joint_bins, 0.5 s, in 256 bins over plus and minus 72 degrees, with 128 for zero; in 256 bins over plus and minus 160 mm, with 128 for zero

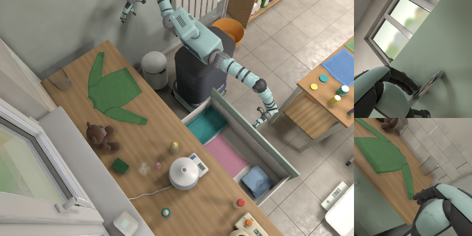R joints 92 138 -33 119 153 -96 52, 369 -382 475, 0 0 -100, 100 0 0, 81, tips 13 -10 103, 18 89 104, 3 90 105. L joints -34 94 -49 72 46 130 -21, 206 685 122, 82 5 -57, -57 -3 -82, 39, tips 13 -14 104, 17 -65 105, 4 -66 105. Torso joints 96. Base. Camera 1003 805 1883, -25 -28 -93, -73 68 -1

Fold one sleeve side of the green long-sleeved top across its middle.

128 128 128 128 128 128 128 255 128 128 128 128 128 128 128 128 128 114 129 132 130 118 145 118 116 128 128 128 128 128 128 128 128 128 128 128 128 128
